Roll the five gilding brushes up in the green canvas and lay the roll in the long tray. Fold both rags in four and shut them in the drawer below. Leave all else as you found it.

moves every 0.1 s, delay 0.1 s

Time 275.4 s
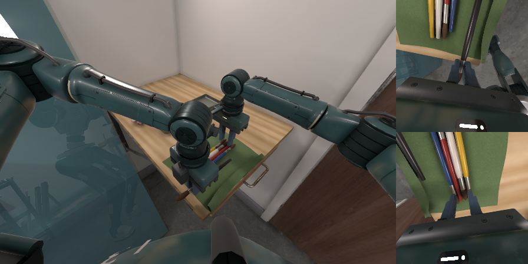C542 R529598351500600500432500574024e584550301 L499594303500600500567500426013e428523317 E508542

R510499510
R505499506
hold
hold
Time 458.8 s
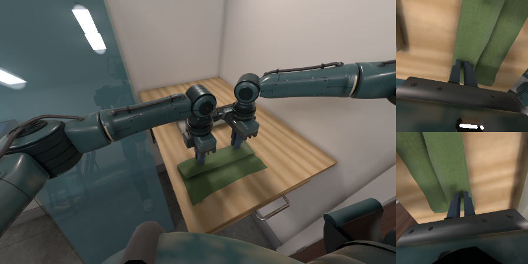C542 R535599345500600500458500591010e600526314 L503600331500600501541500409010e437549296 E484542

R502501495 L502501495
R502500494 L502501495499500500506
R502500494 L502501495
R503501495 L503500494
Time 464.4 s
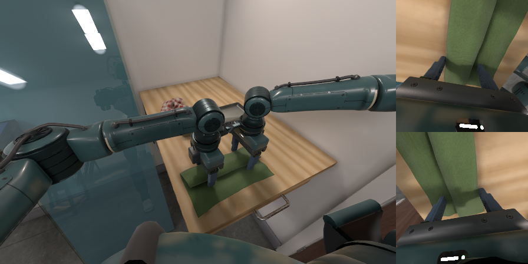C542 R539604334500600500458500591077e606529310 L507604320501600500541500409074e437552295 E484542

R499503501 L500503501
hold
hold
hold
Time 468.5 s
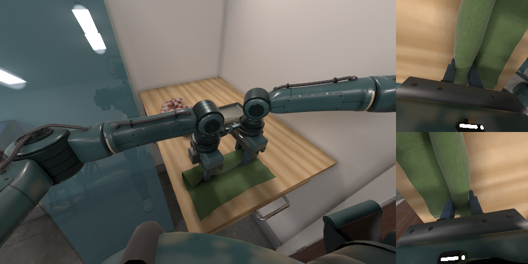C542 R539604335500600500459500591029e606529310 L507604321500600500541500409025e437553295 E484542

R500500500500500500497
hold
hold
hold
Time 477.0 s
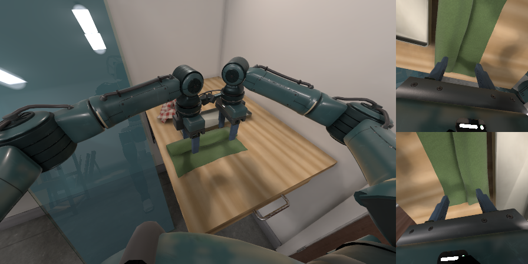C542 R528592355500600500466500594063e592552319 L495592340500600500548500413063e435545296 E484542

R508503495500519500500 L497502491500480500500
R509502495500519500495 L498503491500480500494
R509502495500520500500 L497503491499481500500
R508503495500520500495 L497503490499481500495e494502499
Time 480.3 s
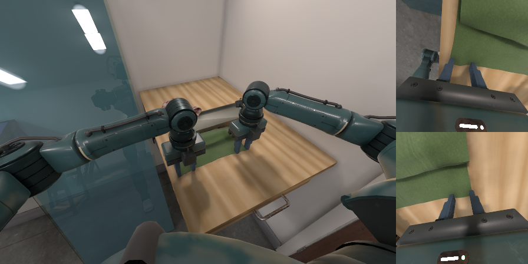C542 R542605346500600500591500542034e606557308 L492605323500600500591500541037e425558292 E484542

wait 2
R500501499 L499501500
R500503499 L499502500
R500504500 L500503500
R500504500 L500503500
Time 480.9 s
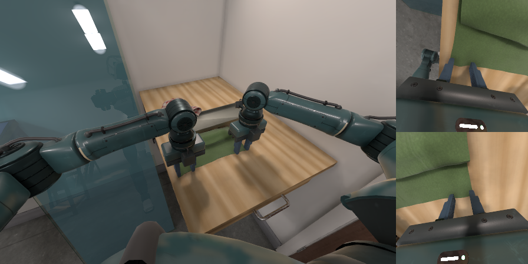C542 R542606346500600500591500542034e606558308 L492605323500600500591500541037e424558291 E484542

R500503500 L500504500500500500497
R500504500 L500504500
hold
R500504500499500500495 L500504500499500500495
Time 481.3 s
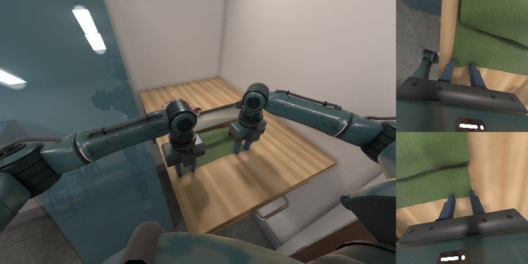C542 R542606346500600501591500542034e606558308 L492606323500600500591500541034e424558292 E484542

R499504500
R499504499499500500495 L501504501500500500496
R498504499 L502503501
R498503499500500499496 L502503501500500500495
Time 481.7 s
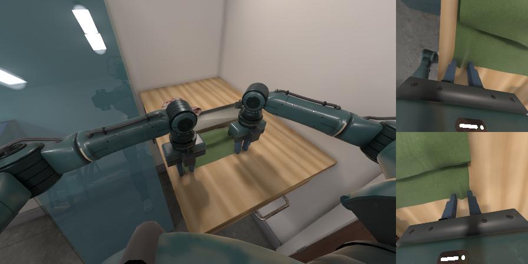C542 R541606346500600500591500542025e606558308 L493605323500600501591500541025e425558292 E484542

R497503498 L503503501
R498504498500500500495 L502503501499500500496
R498504498 L503503501
R498503499499500500496 L503503501500500500495
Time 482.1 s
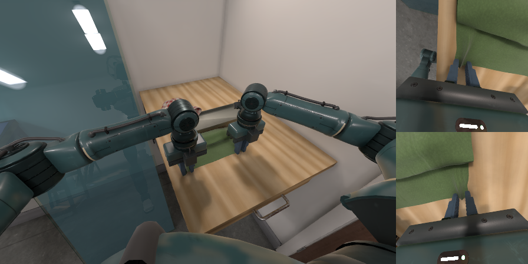C542 R540606345500600501591500541016e605558308 L493605324500600500591500541017e426558292 E484542

R498504499 L503503502
R498504499499500500497 L502503501500500500497
R497504498 L502503501
R497504498500500499497 L502503501499500500497
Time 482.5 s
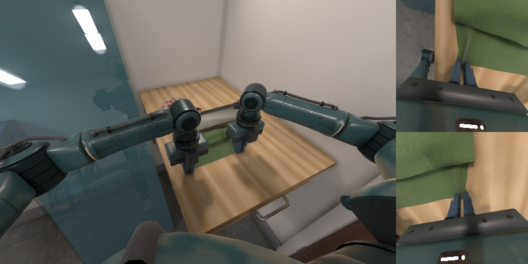C542 R539606345500600500591500541008e605558309 L494605324500600501591500541008e427558292 E484542

L502503501
R498503499499500500500 L503503501
R498504498 L503503502500500500500
R498504499
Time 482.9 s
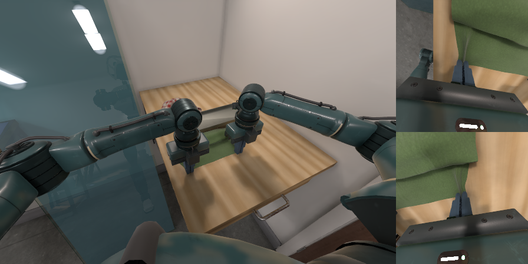C542 R538606344500600500591500541002e604558309 L495605324500600500591500541002e428558293 E484542

R498504499 L501503501
hold
hold
R500503499
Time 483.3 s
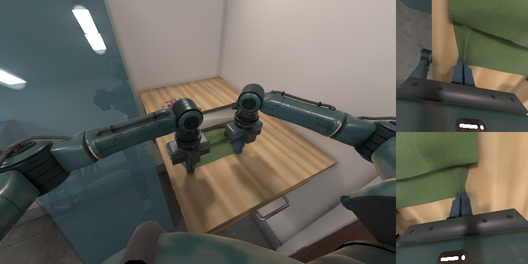C542 R538606344500600500591500541002e604559309 L496605325500600500591500542002e428558293 E484542

hold
hold
R503501499498500499500 L500501498498500499500
R505499497497500498500 L500498495497500499500
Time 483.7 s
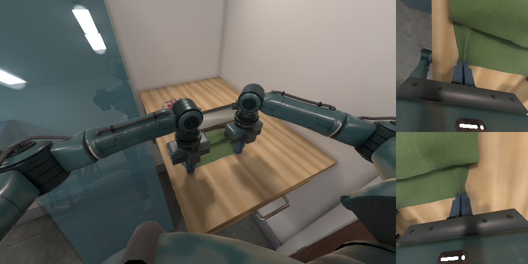C542 R538605344500600499591500541002e604558309 L496605324501600499591500541002e428558293 E484542

R508497493496500498500 L502497490495500498500
R509496488495500498500 L505496486495501498500
R509496485494500498500 L507497483495500498500
R507498483494500498500 L508498482495500498500
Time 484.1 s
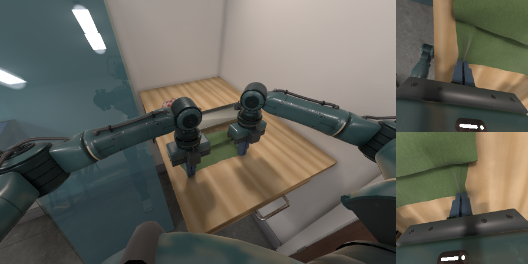C542 R542604340503600493591500541002e605558308 L497604319503600493591500541002e428559292 E484542

R508499483495500497500 L508499483495500498500
R508499482495500497500 L508499483495500498500
R508499483495500498500 L508499483495500498500
R507499483495500498500 L507499483495500498500
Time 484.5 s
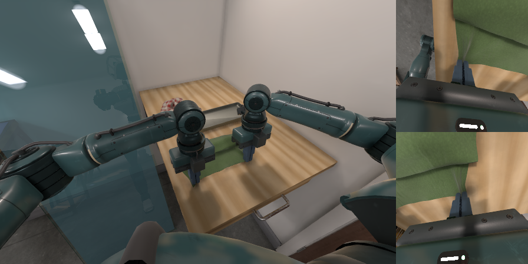C542 R545604332506599486591500541002e608557306 L501604312506599486591500541002e429561292 E484542

R508499483495500498500 L507499483495500498500
R508499483496500498500 L507499484496500498500
R508499483496500498500 L507500483496500498500
R507499483496500498500 L507500483496500498500
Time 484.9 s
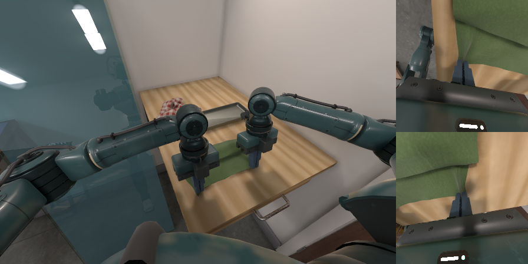C542 R548603325509597480591500541002e610556304 L504603305509597480591500541002e429564291 E484542

R507500483496500498500 L507499484496500498500
R508500483496500498500 L508499484496500499500
R508499483496500498500 L508499483496500499500
R508499483496500499500 L508500483497500498500
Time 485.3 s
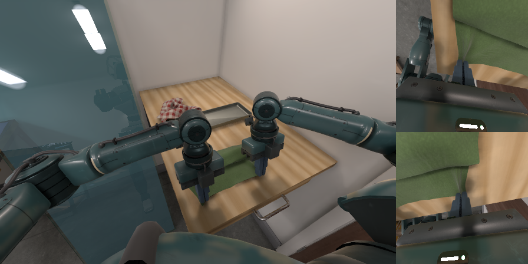C542 R551603318512596474591500541002e613555301 L507603298511596474591501541002e431566290 E484542

R507499484496500499500 L507499484497500498500
R507499484496500498500 L507499484496500498500
R506500487 L506499486496500499500
R505500490498500499500 L504500490e501500500
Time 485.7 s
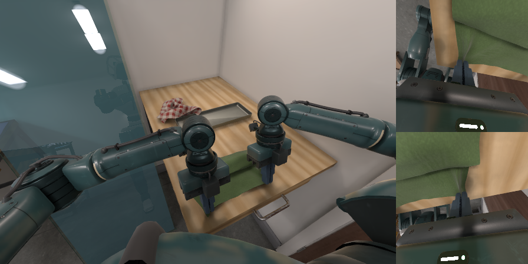C542 R554603311514594470591500541002e615554299 L510603291514594469591500541002e432569289 E484542

L502500495499500500500
R500500498499500500500
R500500500
hold
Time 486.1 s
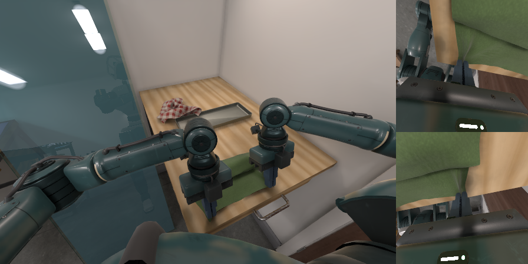C542 R555603310514594468591500541002e616554298 L510603290514594469591501541002e432568290 E484542

hold
R499498501499500499500 L499498501499500499500
R499495502498500499500 L499495502498500499500
R498491504497500499500e495497507 L498491504497500498500e497494502
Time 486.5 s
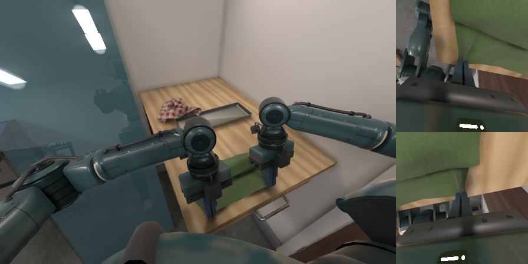C542 R555602310515593467591500541002e615554299 L510602290515593467591500541002e432568290 E484542

R498488505497500498500e494494509 L498488505496500498500e496490503
R498487505496500498500e493495510 L497487505496500498500e496487504
R498488505496500498500e493496509 L498487505496500498500e496489503
R498489506496500498500e493496509 L498489505496500498500e497493502
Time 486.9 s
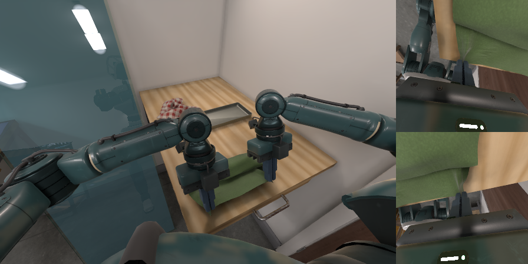C542 R554597313517591462591500541002e613552303 L509597292517591462591500541002e430564291 E484542

R498489507496500498500e492494510 L497490506496500498500
R497490508496500498500e492495510 L496491508496500498500
R496491509497500498500e491495510 L496491509497500498500
R496492509497500499500e492493509 L496491509497500499500
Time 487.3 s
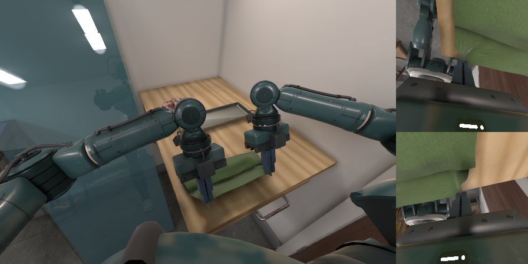C542 R553592316520588457591500541002e609550307 L508592295520588457591499541002e429562291 E484542

R496492509497500499500e492489509 L496491509497500499500e498489503
R496492509497500499500e491487510 L496492509497500499500e497487503
R495492510497500498500e491487510 L495492510497500499500e498488503
R495493510e490488509 L495493510497500498500e498492502
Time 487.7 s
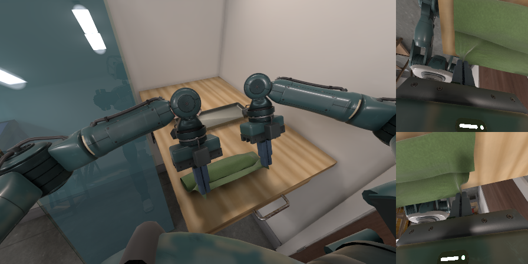C542 R551589320521586453591500541002e605545311 L506589299521586453591500541002e428558293 E484542

R495494511498500499500e490489509 L495494511497500498500
R495494511497500499500e491488508 L495495511498500499500
R495494511497500499500e489489509 L496495511498500499500e500491502
R495495511498500499500e489489508 L496495511497500499500e500490502
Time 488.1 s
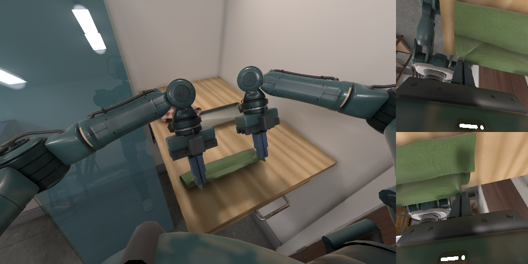C542 R549586324523584450591500541002e601540315 L504586304523584450591499541002e428555293 E484542

R495495511498500499500e489490508 L495495511497500499500e500490502
R495495511497500499500e488490508 L495495511497500499500e502493502
R495497511497500499500e487492508 L495497511498500499500
R495498512498500499500e488491507 L495498512498500499500
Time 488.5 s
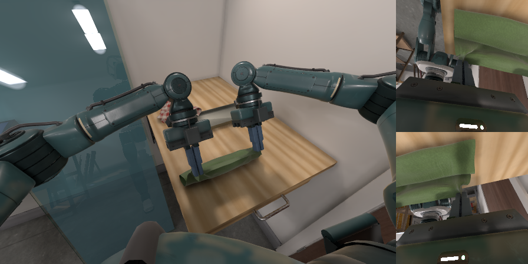C542 R546584329524581446591500541002e596536318 L502585309524581447591500541002e429552294 E484542

R495498512498500498500e487491507 L495498512498500499500
R495498512498500498500e486490507 L495498512497500499500
R495498511498500499500e486491507 L495498511497500499500e503493502
R496498509498500500500e488492505 L496498509498500499500e502490502
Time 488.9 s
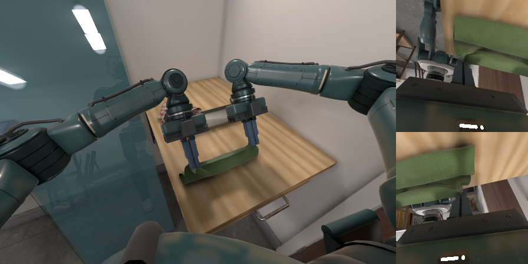C542 R544584334525579444591500541002e591533321 L500584313526578443591500541002e430551294 E484542

R497499507e490494504 L496499507e501493501
R498500504499500499500 L498500504e501496501
hold
L500500500
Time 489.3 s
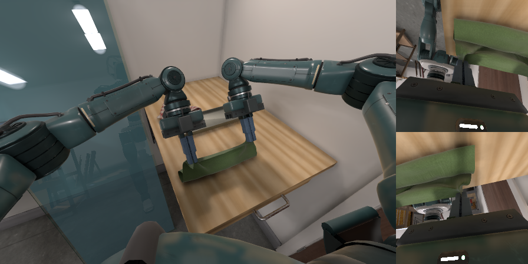C542 R543583336526578443591500541002e588531322 L499583315526578443591500541002e431549295 E484542

hold
hold
R500500501 L499500502499500500500
R499501503499499500500 L498501503498500499500
R497502506498499499500e490497504 L497502506497500499500
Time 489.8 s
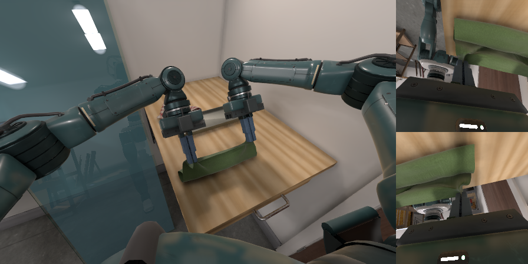C542 R543584336526577442591500541002e587531322 L498584316527577442591500541002e431549295 E484542

R496502509497500499500e486494505 L496502508497500499500
R496502510497500499500e485494505 L496503509497500499500
R497504509497500499500e485496505 L495504508497500499500
R498504509497500499500e485497505 L495504508497500499500
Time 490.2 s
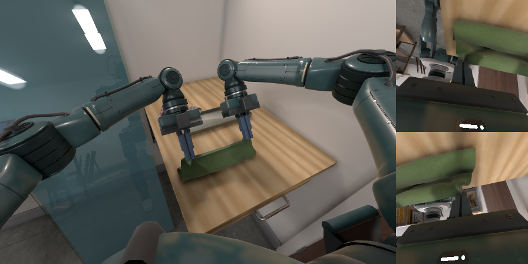C542 R542585340528574439591500542002e581529324 L496585320528574439591500541002e434549295 E484542

R498505509498500499500e486497504 L495505507497500499500
R498505509498500499500e486499504 L495506507497500499500
R498506508497500498500e484500504 L495506508498500499500
R498507508497500498500e483500504 L495506508498500499500
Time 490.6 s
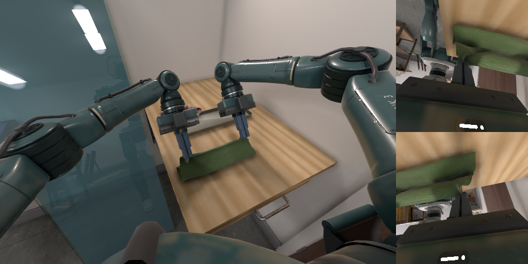C542 R541587344529571436591501541002e575529326 L495587323530571436591500542002e437550296 E484542

R498507508498500498500e483500504 L495507507497500499500
R498507508498500499500e483501504 L496507507
R498507508498500499500e483501503 L496507507498501500500
R499506506498500498500e486503502 L496506506498501500500
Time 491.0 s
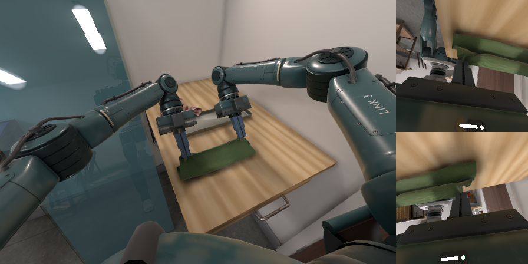C542 R539590347529568433591501541002e567529328 L493590326531568433591499541002e442551296 E484542

R499505505e488503502 L497505505498500500500
Re493500501 L497503502499500500500
hold
hold
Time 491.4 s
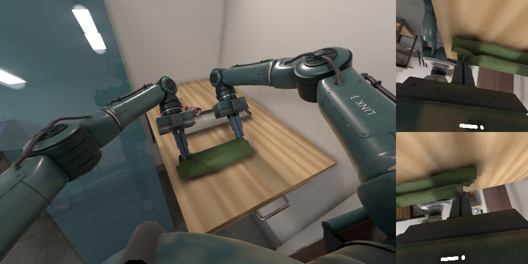C542 R539591348530567433591500541002e564529328 L493591327531567432591499541002e444551296 E484542

L499500500
R500500500500500500500
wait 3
R501500500500500500524 L499500500500500500524
hold
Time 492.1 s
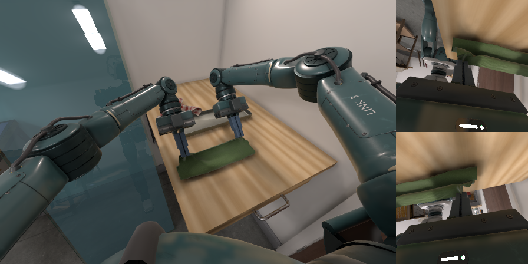C542 R538591348530567432591501541004e564529328 L493591327531567432591500541002e444551296 E484542

hold
hold
hold
R500501500
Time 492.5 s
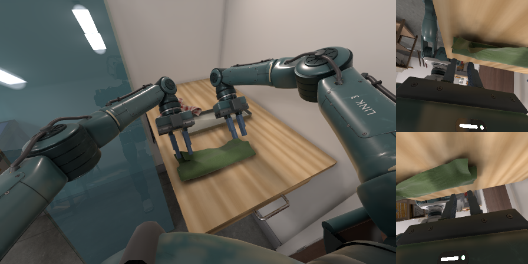C542 R539591348530567432591501541026e564529328 L492591327531567432591499541026e444551296 E484542

R501501501500500499500 L500500501
L500500502
R500500502 L499500502
R499500502 L499500502e503494501
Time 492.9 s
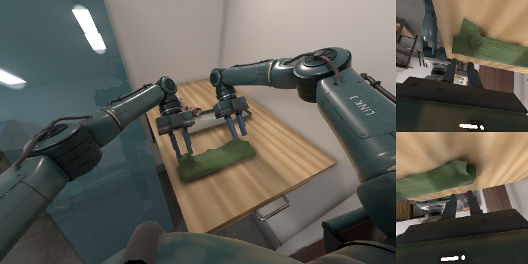C542 R539591348530567432591500541026e564530328 L492591328531566432591499541026e445551296 E484542

R499500502e494498501 L499500502
L499499502
R499500501
hold
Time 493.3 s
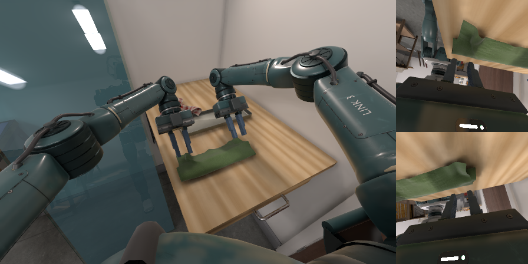C542 R539591349530567432591500541026e562529328 L492591328531567432591499541026e446549296 E484542

R500500500500499500500
hold
hold
B502497495
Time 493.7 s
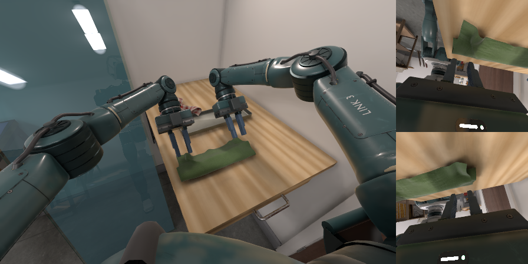C542 R539591349531567433591500542026e562529328 L492591328531567432591499541026e446549296 E484542

B506490483
B510481469
L502501501 B513475459
B514474457
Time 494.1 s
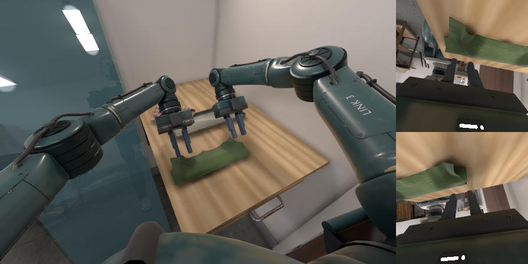C542 R539591349531567433591500542026e565529328 L492591328531567432591499541026e448549298 E484542

B513477462
L499500500 B508485475
hold
hold
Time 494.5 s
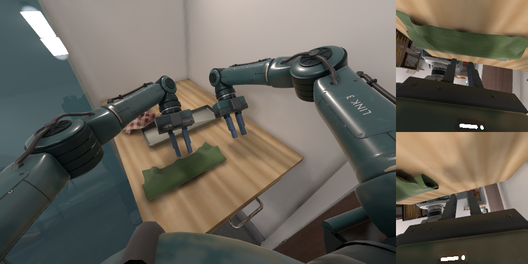C542 R538591349531567433591500542026e562529328 L492591328531566432591500541026e446549296 E484542

hold
hold
hold
hold
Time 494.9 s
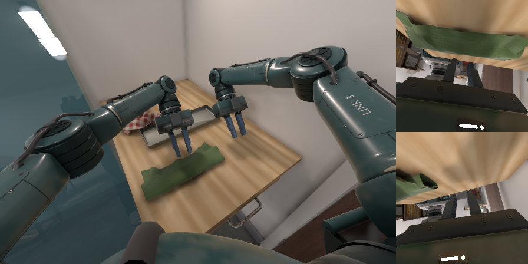C542 R539591349531567433591500542026e562529328 L492591328531567432591499541026e446549296 E484542

hold
E513500
E535500
E554500
E556500
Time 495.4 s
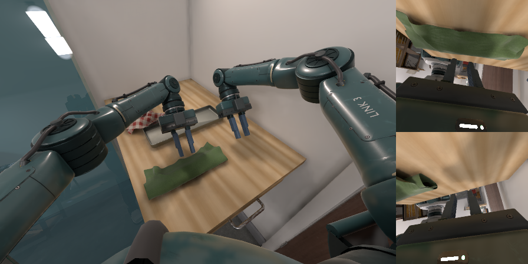C542 R547591346526567431594500535026e569529324 L499591329526567430594499534026e451549300 E488542

E539500
hold
hold
hold
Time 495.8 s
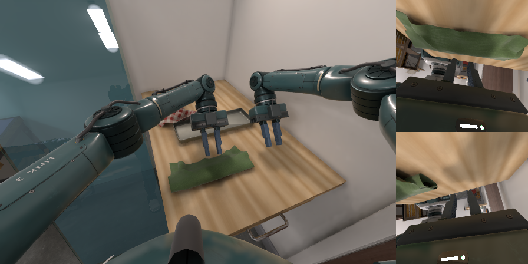C542 R565591337514567427598500519026e583529312 L515591328514567427598499519026e463549308 E498542

hold
hold
hold
R498500499501497502503 L498500499502502499503
R495500498503493505507 L496500498505505497507
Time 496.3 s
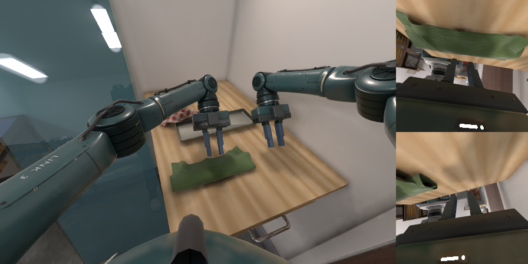C542 R566591337514567427598500519026e584529311 L515591328514567427598499518026e463549308 E498542

R491499497505490507500 L493499496508508495500
R489499497505487509504 L492499495510510494505
R488499497506485510500 L491499495510511493500
R488499497506485511505 L492499495510511493504
